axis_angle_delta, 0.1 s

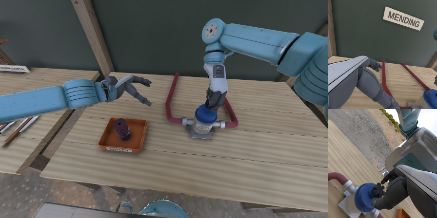R 485 -130 194, -1 1 -100, -99 -11 1, 33, tips 15 14 125, 15 79 125, 7 43 74. L 505 110 203, 17 -80 -57, -98 -20 -1, 96, tips 15 12 123, 21 -106 124, 4 -106 126. Base. Camera 152 10 522, 65 7 -76, 11 -99 0

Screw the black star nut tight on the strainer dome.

right position: 0.1 -0.2 0.0; rotation: -0.27 -0.33 0.90 1.7; gripper: 3.3; thumb: 0.0 0.0 0.0; index: -0.1 0.0 0.0; middle: 0.0 0.0 -0.1
left position: 0.0 -0.1 0.0; thumb: 0.0 0.0 0.1; index: 0.0 0.0 0.1; middle: 0.0 0.0 0.0
base: 0.0 0.0 0.0
